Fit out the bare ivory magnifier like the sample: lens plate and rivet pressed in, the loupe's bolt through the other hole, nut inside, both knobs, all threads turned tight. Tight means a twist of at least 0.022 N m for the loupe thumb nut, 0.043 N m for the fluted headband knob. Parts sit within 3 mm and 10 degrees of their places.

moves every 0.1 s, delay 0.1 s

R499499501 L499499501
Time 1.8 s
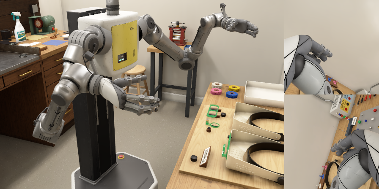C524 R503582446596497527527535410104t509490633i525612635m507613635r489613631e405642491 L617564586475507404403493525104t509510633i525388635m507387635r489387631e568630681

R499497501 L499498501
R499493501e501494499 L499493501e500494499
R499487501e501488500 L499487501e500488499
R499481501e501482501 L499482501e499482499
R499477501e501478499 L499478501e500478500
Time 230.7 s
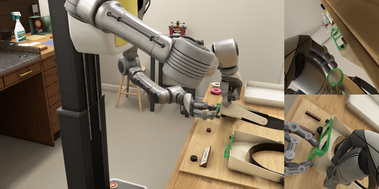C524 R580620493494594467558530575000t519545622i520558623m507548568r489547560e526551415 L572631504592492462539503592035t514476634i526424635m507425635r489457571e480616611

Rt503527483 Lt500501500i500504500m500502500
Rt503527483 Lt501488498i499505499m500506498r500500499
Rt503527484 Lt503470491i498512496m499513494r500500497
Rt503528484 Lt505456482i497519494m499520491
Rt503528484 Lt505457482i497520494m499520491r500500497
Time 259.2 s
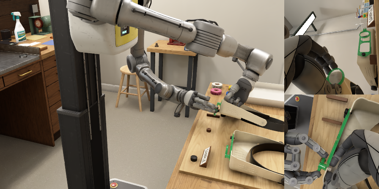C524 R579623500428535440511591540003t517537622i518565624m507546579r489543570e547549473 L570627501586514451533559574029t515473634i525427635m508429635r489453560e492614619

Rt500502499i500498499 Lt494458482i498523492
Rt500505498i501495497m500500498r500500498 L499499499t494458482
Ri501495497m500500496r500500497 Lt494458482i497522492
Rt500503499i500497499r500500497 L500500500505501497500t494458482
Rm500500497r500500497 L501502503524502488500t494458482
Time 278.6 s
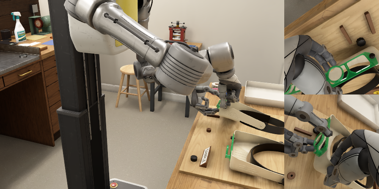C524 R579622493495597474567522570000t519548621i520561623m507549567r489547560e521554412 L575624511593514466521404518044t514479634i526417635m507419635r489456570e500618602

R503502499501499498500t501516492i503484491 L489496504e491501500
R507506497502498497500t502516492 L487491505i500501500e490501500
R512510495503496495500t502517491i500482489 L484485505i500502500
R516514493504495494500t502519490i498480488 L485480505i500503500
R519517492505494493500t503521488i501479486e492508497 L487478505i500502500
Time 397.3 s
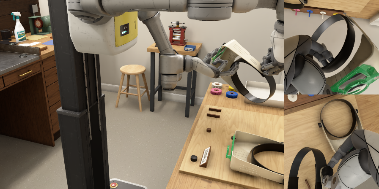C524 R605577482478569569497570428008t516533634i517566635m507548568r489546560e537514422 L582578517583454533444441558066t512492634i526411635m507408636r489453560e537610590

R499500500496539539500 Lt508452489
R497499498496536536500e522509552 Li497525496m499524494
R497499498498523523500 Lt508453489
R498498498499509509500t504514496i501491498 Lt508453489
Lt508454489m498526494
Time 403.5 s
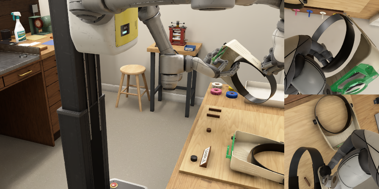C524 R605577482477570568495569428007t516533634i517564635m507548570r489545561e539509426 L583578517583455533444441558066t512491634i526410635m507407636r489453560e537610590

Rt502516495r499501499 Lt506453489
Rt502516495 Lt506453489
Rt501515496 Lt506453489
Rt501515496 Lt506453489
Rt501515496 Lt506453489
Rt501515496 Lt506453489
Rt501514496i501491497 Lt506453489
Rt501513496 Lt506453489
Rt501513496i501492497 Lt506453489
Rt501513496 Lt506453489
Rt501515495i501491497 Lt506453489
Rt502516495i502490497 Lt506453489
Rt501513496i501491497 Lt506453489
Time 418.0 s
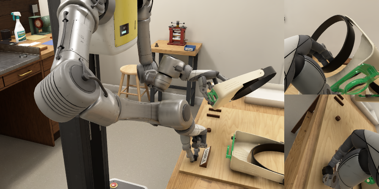C524 R542644447514598490559500580007t516535634i516568635m507548568r489547560e460556383 L573610495548572451412540472066t512491634i525410635m507407636r489453560e505619591

R500472502t500513496 Lt504453489
R504462503502502501500t500513496 Lt504453489
R513451503505506502500t500514496 Lt504453489
R524445505509511504500t500514496 Lt504453489
R535446507514515506500t500513496 Lt504453489
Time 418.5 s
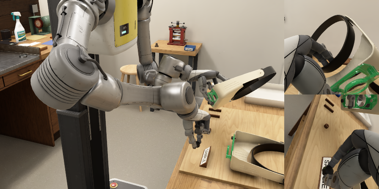C524 R544628448513599492562498578007t516535634i516568635m507548567r489547560e461545380 L573610495548572450412540472066t512491634i525410635m507407636r489453560e505619591

R542449508517517507500t500514496 Lt504453489
R544450508517519507500t500514496 Lt504453489
R543449508517519507500t500514496 Lt504453489
R542449508517519506500t500514496e524485503 Lt504453489
R542450508517519506500t500514496 Lt504453489
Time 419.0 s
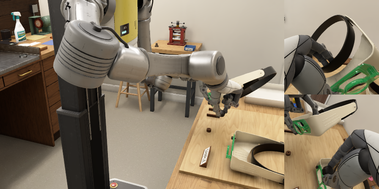C524 R565601452502598518584488553007t516535634i516568635m507548567r489547560e472534380 L574610495548572451412540472066t512491634i525410635m507407636r489453560e505619591

R543451508517519506500t500514496 Lt504453489
R543451508517519506500t500514496 Lt503453489
R542451508517519506500t500514496 Lt503453489
R539455510516517506500t500514496 Lt503453489
R537462513515515504500t500514496 Lt503453489
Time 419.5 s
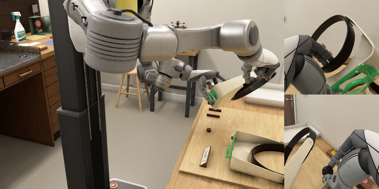C524 R587575457502588547598488518007t516535634i516568635m507548567r489547560e485530382 L573610495548572451412540472066t512491634i525410635m507407636r489453560e505619591

R529480521511509500500t500514496 Lt503453489
R517507532506500494500t500514496e519527512 Lt503453489
R507523535502495492500t500514496e514534512 Lt503453489
R502524530500495493500t500514496e511530511 Lt503453489
R500518521t500514496 Lt503453489
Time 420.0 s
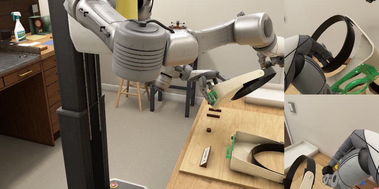C524 R601570469508579561599485506007t516535634i516568635m507548567r489547560e496538388 L573610496548572451412540472066t512491634i525410635m507407636r489453560e504619591

R499512515500499498500t500514496 Lt503453489
R499507510t500514496 Lt503453489
R499503505500500499500t500514496 Lt503453489
Rt500514496 Lt503453489
Rt500514496 Lt503453489i499525496
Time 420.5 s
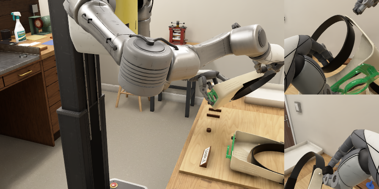C524 R601576475510579561598481509007t516535634i516568635m507548567r489547560e499545391 L573610495548572450412540472066t512491634i525410635m507407636r489453560e505619591

Rt500514496 Lt503453489
Rt500514496 Lt503453489
Rt500514496 Lt503453489i498525496
Rt500514496 Lt503453489
Rt500514496 Lt503453489
Rt500514496 Lt503453489
Rt500514496 Lt503453489
Rt500514496 Lt503453489
Rt500514496 Lt503453489
Rt500514496 Lt503453489
R499499502t500514496 Lt503453489
R499502505t500514496 Lt503453489
R499505509t500514496 Lt503453489
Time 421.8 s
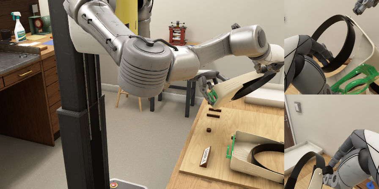C524 R601576476510579561598481509007t516535634i516568635m507548567r489547560e498545391 L573610495548572451412540472066t512491634i526410635m507407636r489453560e505619591

R499505510t500514496 Lt503453489
R499504508t500514496 Lt503453489
R499502506t500514496 Lt503453489
R499501504t500514496 Lt503453489m499524494
R499500502t500514496 Lt503453489
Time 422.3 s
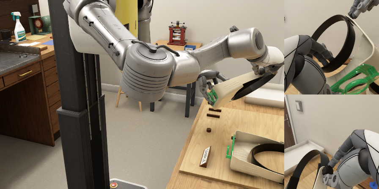C524 R601579479510579561598481509007t516535634i516568635m507548567r489547560e500549393 L573610495548572450412540472066t512491634i526410635m507407636r489453560e505619591

Rt500514496 Lt503453489
R499500502t500514495 Lt503453489
R499500502t500514495 Lt503453489
R499500502t500514496 Lt503453489
Rt500514496 Lt503453489
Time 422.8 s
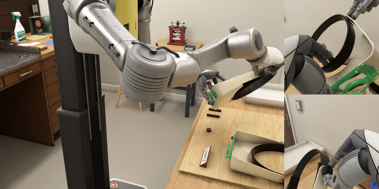C524 R601579479510579561598481509007t516535634i516568635m507548567r489547560e500550393 L573610495548572450412540472066t512491634i526410635m507407635r489453560e505619591

R499499502t500514496 Lt503453489
R499499502500501502500t500514496 Lt503453489
R500499503501514516500t500514496 Lt503453489
R501499503502530533500t500514496e526490513 Lt503453489
R501499503503539543500t500514495 Lt503453489
R502499502503541546500t500514495 Lt503453489
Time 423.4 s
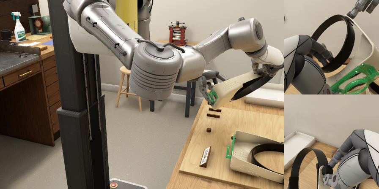C524 R601579479503578562598511482007t516535634i516568635m507548567r489547560e504549395 L573610495548572451412539472066t512491634i526410635m507407635r489453560e504619591

R502500501502542547500t500514495 Lt503453489
R501499501502541547500t499514496 Lt503453489
R500498501502541546500t499514496 Lt503453489
R500498501502541546500t499514496e536478535 Lt503453489
R500499500502541546500t499514496 Lt503453489
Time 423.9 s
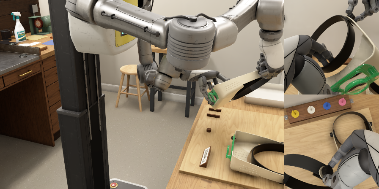C524 R602580480490569571525571434007t516535634i516568635m507548567r489547560e524537408 L574610496548572451412539472066t512491634i526410635m507407635r489453560e504619591

R499500500503541547500t499514496e531475536 Lt503453489
R498501501503541547500t499514496e529462536 Lt503453489
R498499500503539545500t499514495e525463536 Lt503453489
R499498500502528531500t500514495i502487496 Lt503452488i498525496
R499498500501514516500t500515495 Lt503452488
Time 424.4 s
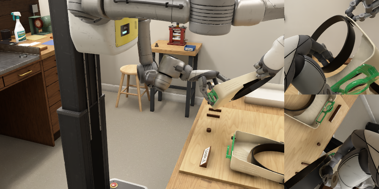C524 R602580480494557582427554457007t516535634i517567635m507548567r489547560e538522425 L574610496548572451412539472066t512491634i526410635m507408635r489453560e504619591

R498499500500505505500t499514496 Lt503453489
R498499500500501501500t499514496 Lt503453489
Rt499514496 Lt503453489
Rt499514495 Lt503452489
Rt499514495 Lt503452489
